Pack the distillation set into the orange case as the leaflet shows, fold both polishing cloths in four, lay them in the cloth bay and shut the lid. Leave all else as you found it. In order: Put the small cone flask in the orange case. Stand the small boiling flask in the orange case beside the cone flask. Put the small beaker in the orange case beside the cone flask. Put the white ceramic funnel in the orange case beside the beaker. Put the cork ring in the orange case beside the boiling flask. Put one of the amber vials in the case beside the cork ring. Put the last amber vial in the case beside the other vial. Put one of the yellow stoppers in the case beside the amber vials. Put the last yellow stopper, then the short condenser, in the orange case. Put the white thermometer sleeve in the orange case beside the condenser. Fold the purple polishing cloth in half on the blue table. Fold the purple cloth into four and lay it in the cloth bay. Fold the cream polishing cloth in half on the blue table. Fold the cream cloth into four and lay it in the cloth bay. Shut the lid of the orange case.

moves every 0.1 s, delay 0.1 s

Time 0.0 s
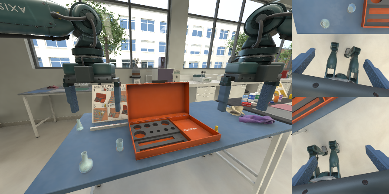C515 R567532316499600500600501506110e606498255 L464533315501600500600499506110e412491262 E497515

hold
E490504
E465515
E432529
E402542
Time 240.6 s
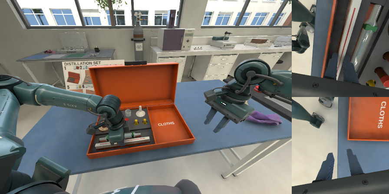C536 R560581307487599495460500592030e617541257 L473611308507600501483500599013e395542307 E520536

L500500500
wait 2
L500501500
L500503499
L500505499
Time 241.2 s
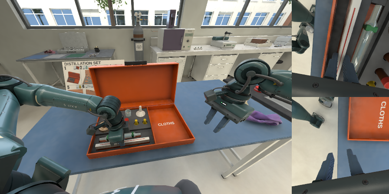C536 R560581307487599495460500592030e617541257 L473612308507600501483500599013e395543307 E520536

L500505500
L500504500
L500504500
hold
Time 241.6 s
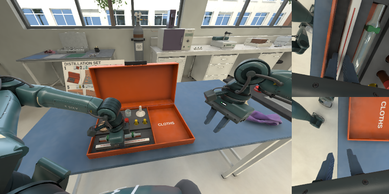C536 R560581307487599495460500592030e617541257 L473614307507600501483500599013e395544307 E520536

hold
hold
L500501500
L500503500
hold
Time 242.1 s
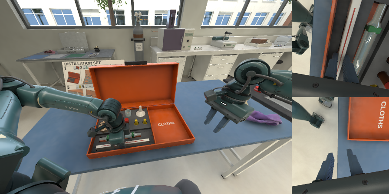C536 R560581307487599495460500592030e617541257 L473615307507600501483500599013e395544307 E520536

hold
hold
L500500500500500500510
L500500500500500500507
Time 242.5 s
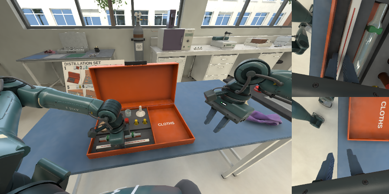C536 R560581307487599495460500592030e617541257 L473616307507600501483500599013e396544308 E520536

hold
hold
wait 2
R505495498500504499500 L500491501
R511490495500508498503 L500481501e499490498
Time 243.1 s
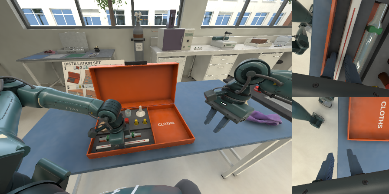C536 R560581307487599495461500592030e617541257 L473615307507600501483500599020e396544307 E520536

R517485492500511497500 L500470501e498484497
R521481490500514497504 L500464501500501500505
R523479490500515497500 L501461503
R523480490500515497506 L502461504500500501506
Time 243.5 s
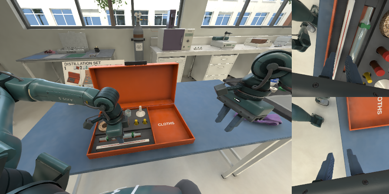C536 R568574304491600497478501597030e620538252 L473602308507600501484500599025e394539306 E520536

R523480490500516497500 L502460505
R523480489500516497500e507487482 L502461505500500500504
R523480489500515497500e506479479 L502462506
R523480490500515497503e505479479 L502462506500500500505
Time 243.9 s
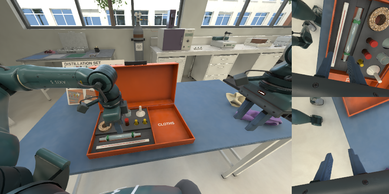C536 R577566299494600499501501600036e624534245 L473585310507600501484500599033e395533306 E520536

R523479490500516497500e504482480 L502461506
R522481490500515497500e502484483 L502462506
R518484492500512497500e501487486 L502470505
R513489494500508498500e500491491 L501480503
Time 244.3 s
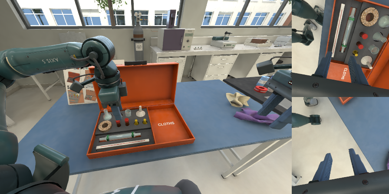C536 R587557295499600500522500597039e626526236 L474569313507600501484500599038e396527306 E520536

R506495497499504499500 L500490502
hold
R500500500
hold
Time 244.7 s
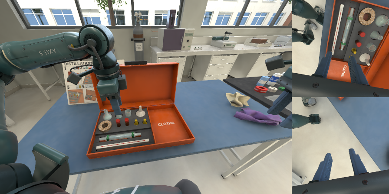C536 R589555294500600499528501596039e626523233 L475565313506600501484500599038e397525306 E520536

hold
B501499501
L500500500 B502496502
B503493504
B503490505
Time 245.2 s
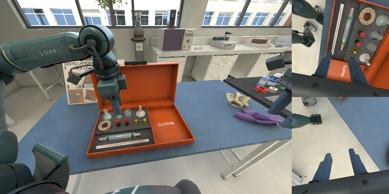C536 R589555294500600499528501596039e626523233 L475565313507600501484500599038e397525306 E520536

B505488507
B506485508
B507483510
B508480511
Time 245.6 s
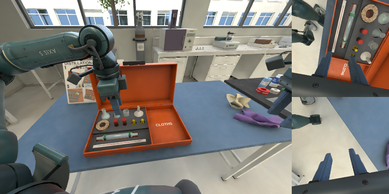C536 R589555294500600499527501596039e625523233 L475565313507600501484500599038e397525306 E520536

R500500500 B509477513
B510475514
B511474515
B513471516
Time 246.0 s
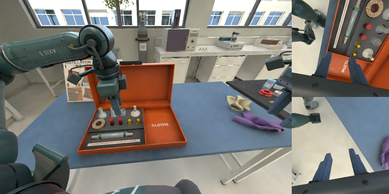C536 R589555294500600499527501596039e624523233 L475565313506600501484500599038e396525306 E520536

B513469517
B514467519
B514466520
B515465520
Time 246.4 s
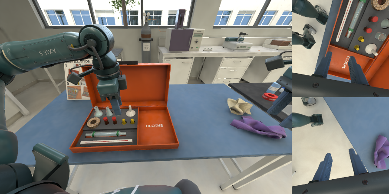C536 R589555294500600499527501596039e624523233 L475565313506600501484500599038e396525307 E520536

B515464520
B516462521
B517461522
B517460523
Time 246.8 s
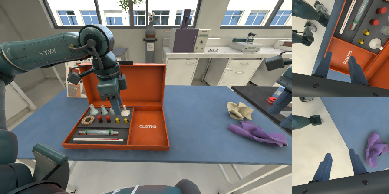C536 R589555294500600499527501596039e624523232 L475565313506600501484500599038e396525307 E520536

B517460523
B517459523
B518459523
B517460523
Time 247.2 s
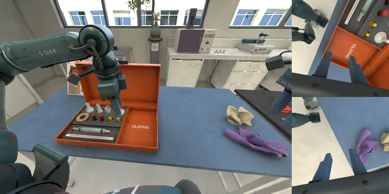C536 R589555294500600499527501596039e624523232 L475565313506600501484500599038e396525307 E520536

B517460523
B517460523
B517461522
B516462521
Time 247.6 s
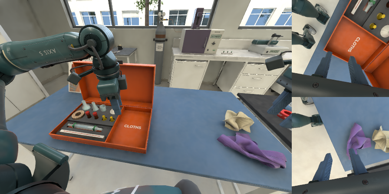C536 R589555294500600499527501596039e624523233 L475565313506600501484500599038e396525307 E520536

B516463521
B515464521
B515465520
L500500500 B514467519
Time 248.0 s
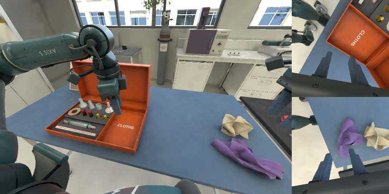C536 R589555294500600499527501596039e624523233 L475565313506600501484500599038e396525306 E520536

B513469518
B512470517
B512472516
B511474514
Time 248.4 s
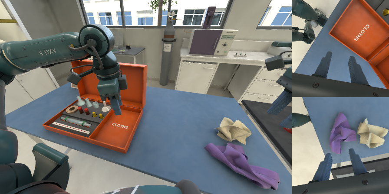C536 R589555294500600499527501596039e624523233 L475565313506600501484500599038e396525306 E520536

B510477513
B509479512
B507482511
B506484509
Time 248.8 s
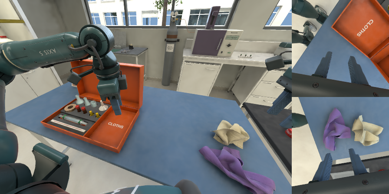C536 R589555294500600499527501596039e625523233 L475565313506600501484500599038e397525306 E520536

B505486507
B505489506
B504492505
B502495503
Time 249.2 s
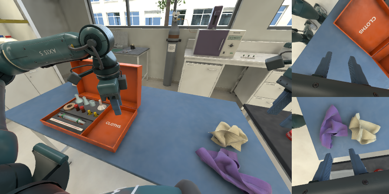C536 R589555294500600499527501596039e625523233 L475565313506600501484500599038e397525306 E520536

hold
hold
hold
hold
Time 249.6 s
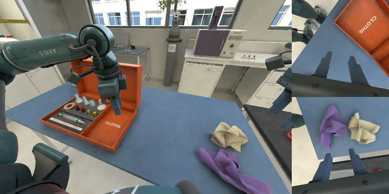C536 R589555294500600499527501596039e626523234 L475565313506600501484500599038e398525306 E520536

hold
hold
E486506
E459517
E429528
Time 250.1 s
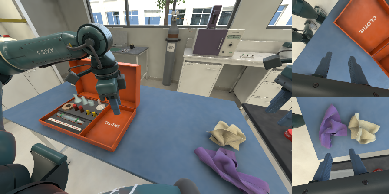C537 R587555297500600499525501597039e626523237 L472565313506600501481500598038e395525303 E518537

E412535
E416533
E442523
hold
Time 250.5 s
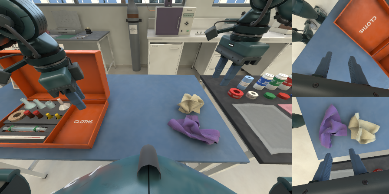C545 R559552323500600499491501600039e615520279 L445562300506600504450500586038e375521265 E499544

hold
hold
hold
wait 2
L505501502499497501500
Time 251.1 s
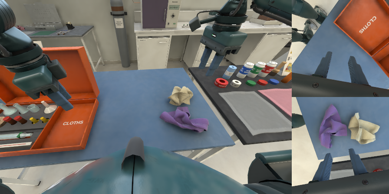C546 R552551327500600499484501599039e611519287 L440561296505600504444500583038e373521257 E495546

L510503504498493501500
L515505506498489502500
L518506507497486502500
L520506508497485502500
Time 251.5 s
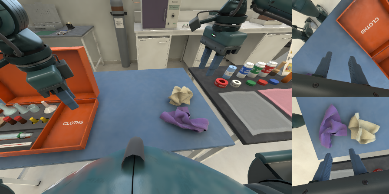C546 R552551327500600499484501599039e611519287 L443562298503600502437501577038e376519262 E495546

L520505508497485502500
L520506508497485502500
L520506508497485502500
L521505508497485502500
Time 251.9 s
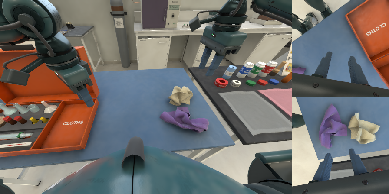C546 R552551327500600499484501599039e611519288 L452565301500600497421502561038e384516271 E495546

L521505508496485502500e521492518
L520506508496485502500e521492516
L520506508497485502500
L521506508497485502500
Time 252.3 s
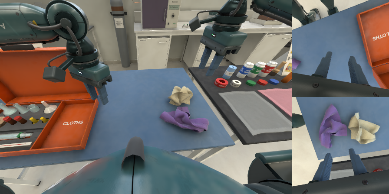C546 R552551327500600499484501599039e611519287 L461567305498600491409502542038e392512279 E495546

L521506507497485502500
L520506508497486502500
L519507508497486502500
L519508508496485501500
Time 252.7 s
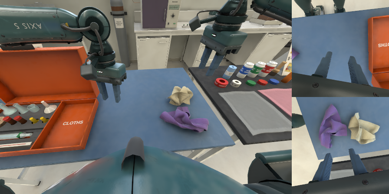C546 R552551327500600499484501599039e611519287 L470570308498599486402501521038e402511286 E495546

L519509508495485499500
L518509508495486498500
L517509508494486498500
L517509508494486497500
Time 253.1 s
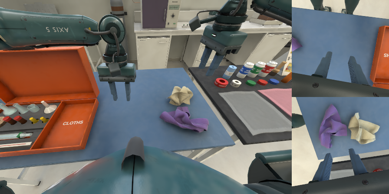C546 R552551327500600499484501599039e611519287 L478573311502598478400502499038e409513291 E495546

L517510508494486497500
L517510509495487497500
L517511509494486497500
L516511509494486498500
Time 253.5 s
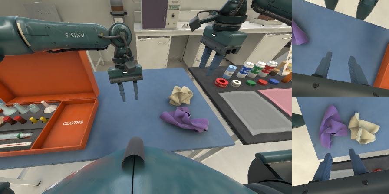C546 R552551327500600499484501599039e611519287 L485577315511595471402505479038e413518295 E495546

L517511509494486498500
L517510509495486497500
L517510509495486497497
L517510509494486497500
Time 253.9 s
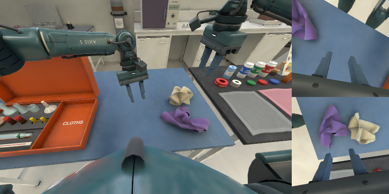C546 R552551327500600499484501599039e611519287 L492582319521591465409505459038e417522298 E495546

L517510509494486497500
L517511510494486497500
L517510510494486498500
L517510509494486498500
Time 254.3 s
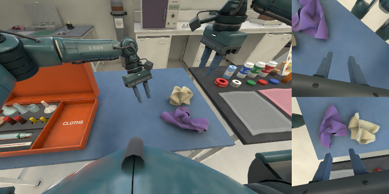C546 R552551327500600499484501599039e611519287 L499586323532587463420504440035e421528300 E495546

L517510509495487497500
L513508508496489498500
L509505506497492498500
L505503503498496499500
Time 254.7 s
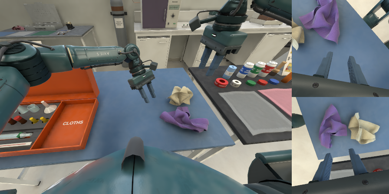C546 R552551327500600499484501599039e611519287 L506590327542583462433500426035e424532301 E495546

hold
hold
hold
L501505499
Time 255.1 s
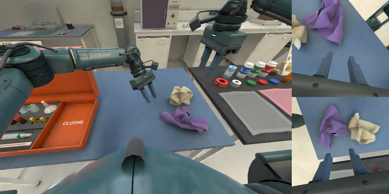C546 R552551327500600499484501599039e611519287 L507591328544582462435500424035e425533302 E495546

L503511498500500499496
L505518496499501498500
L506522496498501498497
L506524496498500498500
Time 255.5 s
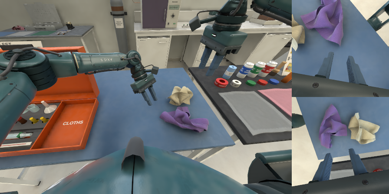C546 R552551327500600499484501599039e611519288 L509596326545580461435500424028e425536302 E495546

L506524496498500498500
L506524496499501498500
L506522496499501498497
L505518497499500498500
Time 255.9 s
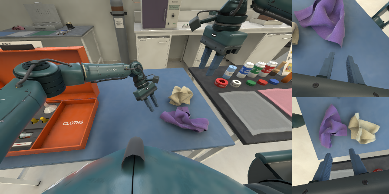C546 R552551327500600499484501599039e611519287 L511606325547578459434500425025e428543303 E495546

L504513498499500499500
L502506499
hold
hold
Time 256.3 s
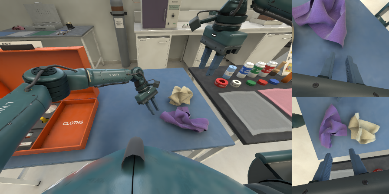C546 R552551327500600499484501599039e611519287 L513611324548577458434500425025e429547303 E495546

L501501499500500499500
L503503498
L506505496
L508505494
L508504493
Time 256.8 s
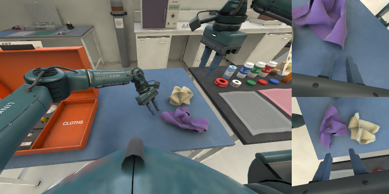C546 R552551327500600499484501599039e611519287 L514612323549577458434501425025e430548303 E495546

L508502493
L508501492
L508501492
L506501495
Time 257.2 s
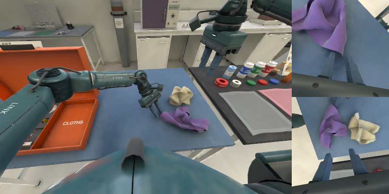C546 R552551327500600499484501599039e611519287 L517613320549577458434501425025e431549303 E495546

L504500496
L502500498
hold
hold
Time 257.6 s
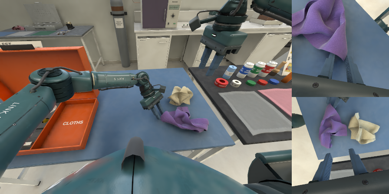C546 R552551327500600499484501599039e611519287 L519613318549577458434501425025e432548303 E495546

hold
L500500500499500500475
Le501497500
hold
hold
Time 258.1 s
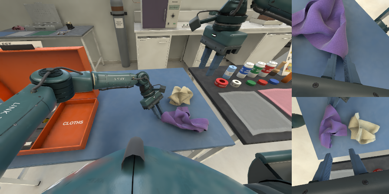C546 R552551327500600499484501599039e611519287 L519613318549576457434500425013e432548303 E495546

hold
hold
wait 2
L499496500
L497492499
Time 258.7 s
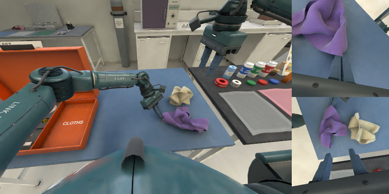C546 R552551327500600499484501599039e611519287 L519613318549576457434500425002e432548303 E495546

L495488498
L494486498
L494485498
L493485499501499501500
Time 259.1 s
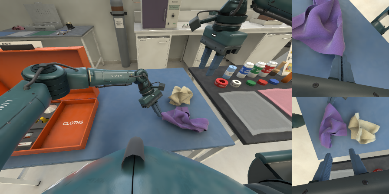C546 R552551327500600499484501599039e611519287 L518609318549576457434500425002e430545303 E495546

L491485499502497503500
L490484501504495506500
L489483501505494507500
L489482501505493508500
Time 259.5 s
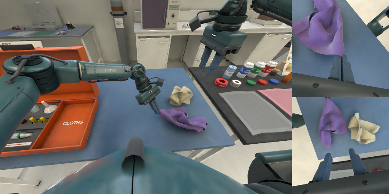C546 R552551327500600499484501599039e611519287 L514602317547580462437500422002e425538302 E495546

L487481501505493508500
L487481501505493507500
L486480501505493507500
L486480501505492508500
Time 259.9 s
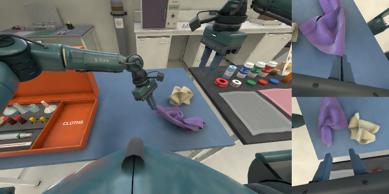C546 R552551327500600499484501599039e611519287 L509594318541587473445499416002e422526300 E495546

L485480501505492508500
L485480501505493508500
L484481501504493508500
L484482501503493508500
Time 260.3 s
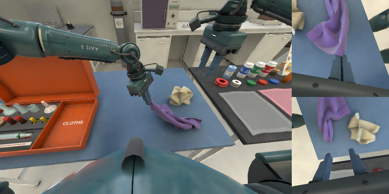C546 R552551327500600499484501599039e611519288 L503586318533593483455500411002e419514296 E495546

L484483501503493508500
L483483501503493509500
L482484500503493509500
L482484501503494509500
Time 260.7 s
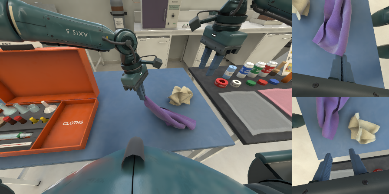C546 R552551327500600499484501599039e611519287 L496578318523597491464499407002e418505291 E495546

L482483501503494509500
L482483501503493509500
L482484500503493509500
L482485500502493508500
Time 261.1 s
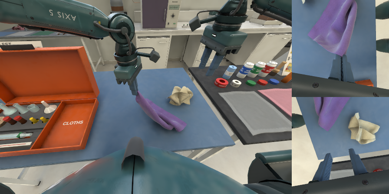C546 R552551327500600499484501599039e611519287 L488571319510599497474500404002e418497286 E495546

L485487501502494507500
L490491501502496505500
L495495500
hold
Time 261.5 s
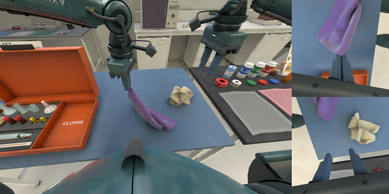C546 R552551327500600499484501599039e611519288 L482566319501600500482500402002e418492282 E495546

L500500500
hold
hold
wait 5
R493503503500497500503 L498502499
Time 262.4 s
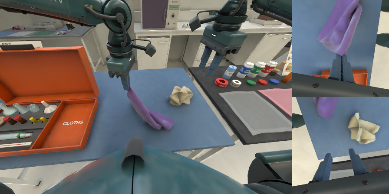C546 R552551327500600499484501599039e611519287 L481566319500600501482501402002e418492282 E495546

R486507506500494501500 L496504497
R478510510499492501500 L494506495
R473512512499490501500 L494507494
R470513513500489502500 L494507493
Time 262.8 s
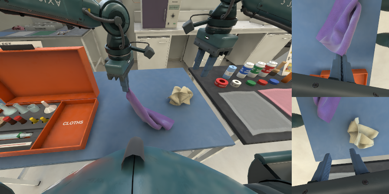C546 R546553329499600499477501597042e607519291 L480567318500600500482500402002e416492282 E495546

R470513513500488502504 L493507493
R470513513500488502500 L493507493
R470513513500488501500 L493508493
R470513513500489501500 L493508493
